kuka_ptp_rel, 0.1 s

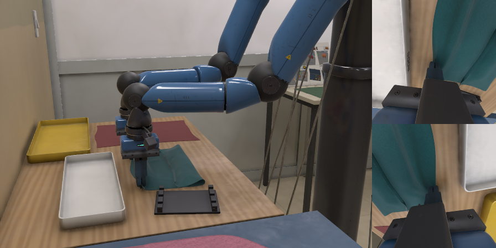R joints -10 18 73 0 -91 -79, 540 -135 13, 0 0 -100, 100 -2 0, 1. L joints -18 22 67 0 -89 -73, 543 64 13, 1 0 -100, -100 1 -1, 1. Torso joints 736. Base. Camera 658 983 434, -24 -93 -28, -97 26 -1

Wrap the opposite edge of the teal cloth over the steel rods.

R: GRIP(0.0)
L: GRIP(0.0)
